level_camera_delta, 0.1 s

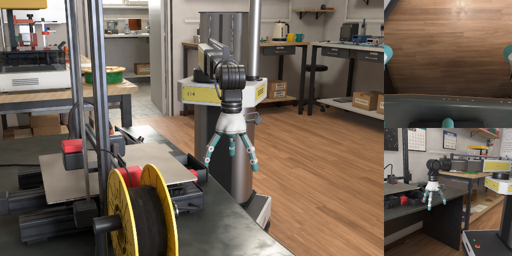R 113 412 1145, 1 100 0, -14 0 -99, 142, tips 0 -82 147, 71 41 147, -70 40 147. Camera 442, 0 26 96, 100 0 0

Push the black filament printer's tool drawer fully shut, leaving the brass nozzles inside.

R467500486500500500500m499500500
